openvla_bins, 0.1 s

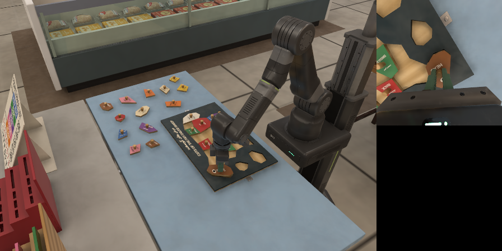R 130 169 1212, 2 76 64, -3 64 -76, 13. Base. Camera 945, -1 -77 -64

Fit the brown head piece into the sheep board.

128 130 130 128 128 128 1 128 128 128
